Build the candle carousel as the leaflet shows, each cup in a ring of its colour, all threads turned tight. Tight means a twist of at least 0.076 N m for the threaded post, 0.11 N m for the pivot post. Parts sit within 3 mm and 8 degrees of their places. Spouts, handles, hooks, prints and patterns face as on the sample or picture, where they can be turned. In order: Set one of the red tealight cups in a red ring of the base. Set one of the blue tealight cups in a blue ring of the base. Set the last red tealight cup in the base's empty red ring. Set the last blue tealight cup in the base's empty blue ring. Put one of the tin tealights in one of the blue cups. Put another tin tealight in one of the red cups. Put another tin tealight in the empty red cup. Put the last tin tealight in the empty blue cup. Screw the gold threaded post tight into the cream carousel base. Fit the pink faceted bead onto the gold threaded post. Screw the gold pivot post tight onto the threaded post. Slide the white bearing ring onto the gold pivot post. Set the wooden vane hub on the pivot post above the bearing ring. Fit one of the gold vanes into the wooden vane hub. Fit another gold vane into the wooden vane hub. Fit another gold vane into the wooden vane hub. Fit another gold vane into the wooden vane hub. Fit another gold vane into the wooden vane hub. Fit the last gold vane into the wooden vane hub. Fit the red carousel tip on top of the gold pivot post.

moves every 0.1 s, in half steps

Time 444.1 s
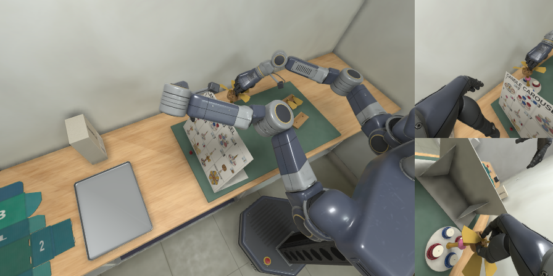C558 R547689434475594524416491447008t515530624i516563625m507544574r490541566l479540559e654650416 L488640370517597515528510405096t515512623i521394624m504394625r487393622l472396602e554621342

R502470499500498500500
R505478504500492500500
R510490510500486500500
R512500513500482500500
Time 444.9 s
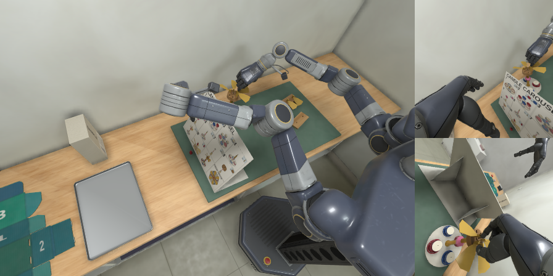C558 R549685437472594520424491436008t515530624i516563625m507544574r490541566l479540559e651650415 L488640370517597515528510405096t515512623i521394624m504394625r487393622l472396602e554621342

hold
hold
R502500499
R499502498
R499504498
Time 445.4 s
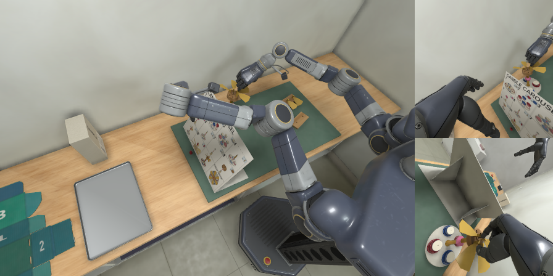C558 R549685437472594520424491436008t515530624i516563625m507544574r490541566l479540559e650650415 L488640370517597515528510405096t515512623i521394624m504394625r487393622l472396602e554621342

R500504497
R502506499
R502508499
R502510499i499501500
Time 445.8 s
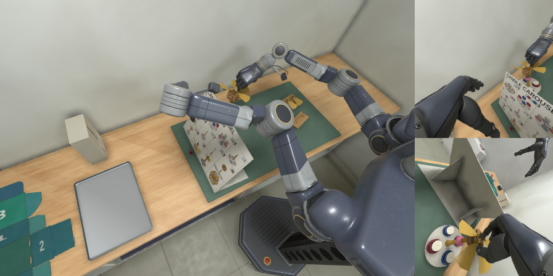C558 R549686437472594520424491436008t515530624i515562625m507544574r490541566l479540559e650651415 L488640370517597516528510405096t515512623i521394624m504394625r487393622l472396602e554621342

R503512498
hold
R502510499
Ri499502501
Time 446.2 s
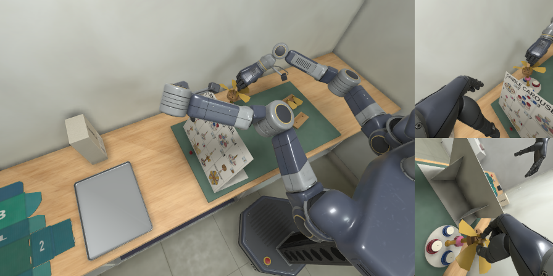C558 R549686437471594520424490436008t515530624i515562625m507544574r490541566l479540559e650651415 L488640370517597516528510405096t515512623i521394624m504394625r487393622l472396602e554622342

hold
hold
R502508499i499503501
R502504499e494496499
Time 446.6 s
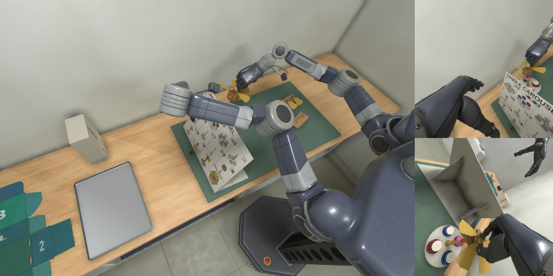C558 R549686437471594520424490436008t515530624i515563626m507544574r490541566l479540559e650651415 L488640370517597516528510405096t515512623i521394624m504394625r487393622l472396602e554622342

R500502497e494494499
R500500497e494494499
R500496497
R503492498
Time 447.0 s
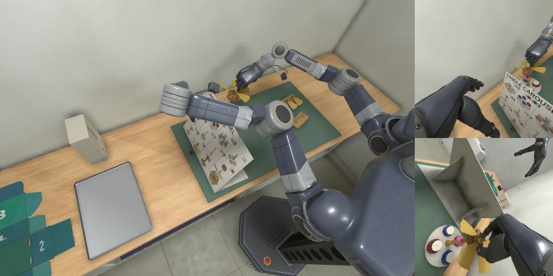C558 R548685437472594520424491436009t515530624i515565626m507544574r490541566l479540559e650650415 L488640370517597515528510405096t515512623i521394624m504394625r487393622l472396602e554622342

hold
Ri500499499
hold
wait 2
R494500492500490503500
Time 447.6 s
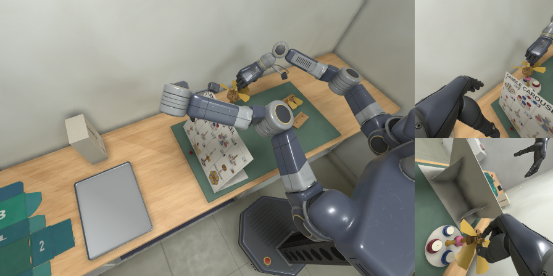C558 R549685437472594520424491436008t515530624i515563625m507544574r490541566l479540559e650649415 L488640370517597516528510405096t515512623i521394624m504394625r487393622l472396602e554622342

R486502488498482504500
R485504486497480502500
R486504488497482502500
R491506492500488503500
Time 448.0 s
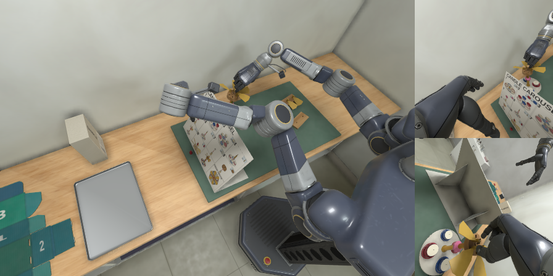C558 R545686435468594514433488426008t515530624i515563625m507544574r490541566l479540559e644651413 L488640370517597515528510405096t515512623i521394624m504394625r487393622l472396602e554622342

R499512496
R503514498500500500500
R503514498
hold
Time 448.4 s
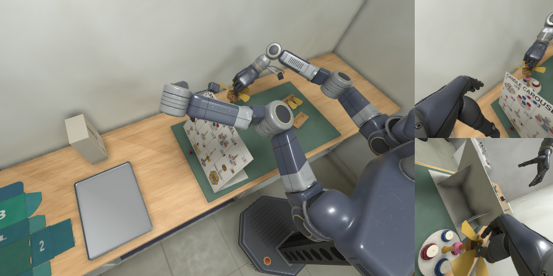C558 R545688434467593513435488425008t515530624i515563625m507544574r490541566l479540559e643653413 L488640370517597515528510405096t515512623i521394624m504394625r487393622l472396602e554622342

hold
hold
R502502499t500504500i500497500
R502502499i500496500
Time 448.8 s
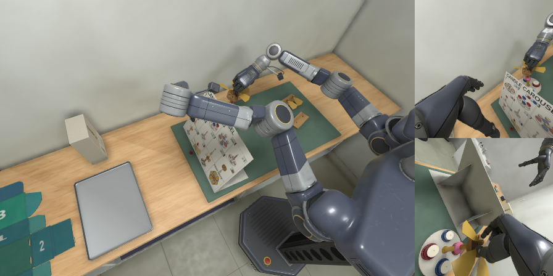C558 R545689434467593514435488425007t515531624i515563625m507544574r490541566l479540559e643653413 L488640370517597516528510405096t515512623i521394624m504394625r487393622l472396602e554622342

Rt500505500
Rt500504500i500496500
Rt500499500i500496500
Ri500496500
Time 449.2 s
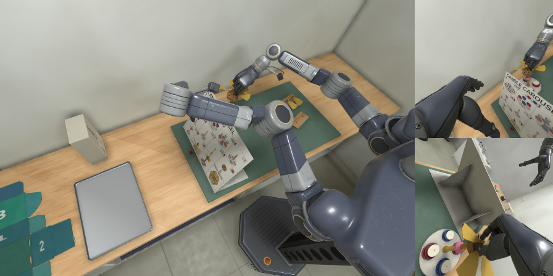C558 R545689435467593514435488425002t515534625i516558625m507544574r490541566l479540559e643653413 L488640370517597515528510405096t515512623i521394624m504394625r487393622l472396602e554622342

Ri500495500
Ri500495500
Rt500501500i500495500
Rt501506499i501497499
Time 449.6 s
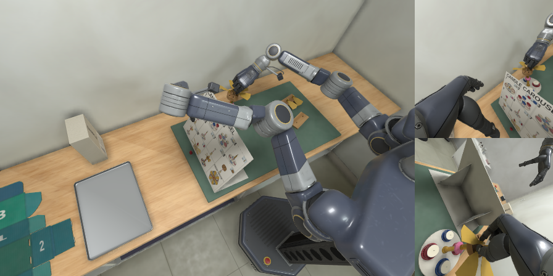C558 R545689435467593514435488425001t515532625i516553626m507544574r490541566l479540559e643653413 L488640370517597515528510405096t515512623i521394624m504394625r487393622l472396602e554622342

Rt501511497i501492497m500500497r500500498l500500498
Rt501513497i502491496r500500497
Rt501510497m500500497l501500497
Ri502491496m500500497r500500497
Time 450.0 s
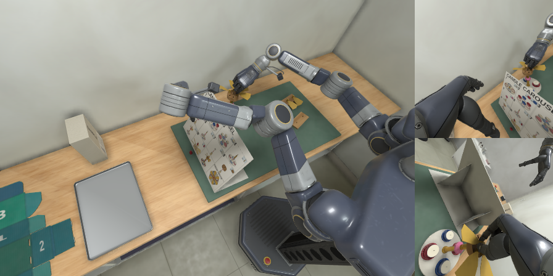C558 R545689435467593514435488425000t515536624i517552625m507544571r490541563l479540557e643653413 L488640370517597515528510405096t515512623i521394624m504394625r487393622l472396602e554622342

Rm500500497r500500497l501501498
Rm500500497l500500498
Rm500500497r500500497l500500498
hold
Rm500500497r500501497l500501498
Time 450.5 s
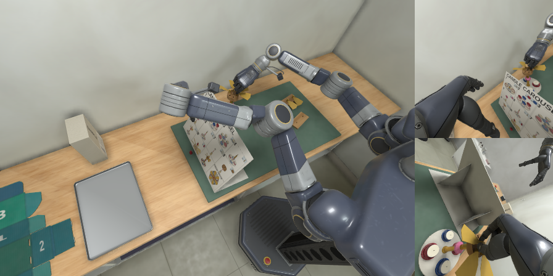C558 R545689435467593514435488425000t515537624i517552625m507544566r490541559l479540554e643653413 L488640370517597515528510405096t515512623i521394624m504394625r487393622l472396602e554622342

hold
Rm500500497r500501498l500501498
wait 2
R501496494507500500500m500501499r499501499l500501499
R501496492514500499500
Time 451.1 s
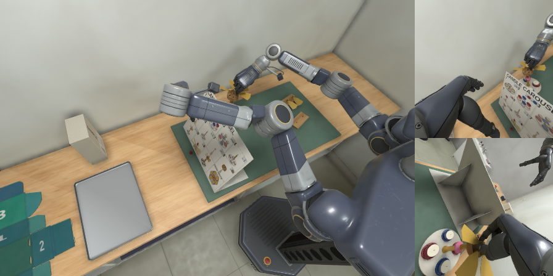C558 R545689434467593516435489425000t515536624i517552625m507544563r490542557l478541551e643653413 L488640370517597515528510405096t515512623i521394624m504394625r487393622l472396602e554622342

R503496490517500500500
R503498490517500500500
R502498489519500498500e508484504
R503498490516500498500
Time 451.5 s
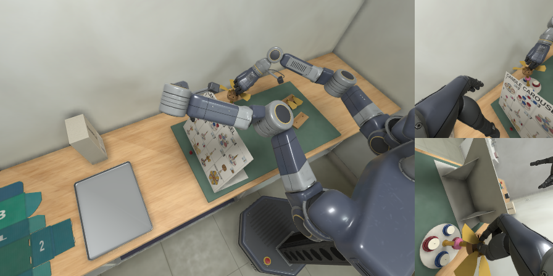C558 R545689434468591526435499424000t515536624i517552625m507545562r490542556l478542551e647651415 L488640370517597515528510405096t515512623i521394624m504394625r487393622l472396602e554622342

R502498493510500500500
hold
hold
hold
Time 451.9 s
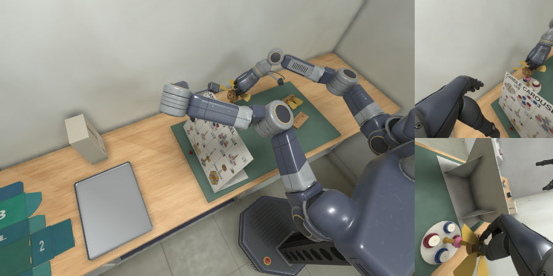C558 R545689433468589532435504424000t515536624i517552625m507545562r490542556l478542551e648650415 L488640370517597515528510405096t515512623i521394624m504394625r487393622l472396602e554622342

hold
R502502496504500499500
R502504493507500500500
R502504496
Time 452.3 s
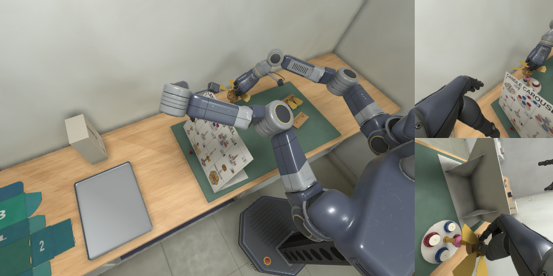C558 R545689433468588534435506424000t515536624i517552625m507545562r490542556l478542551e649650415 L488640370517597515528510405096t515512623i521394624m504394625r487393622l472396602e554622342

R502506496502500499500
R500506497502500499500
R502508499
R502508499
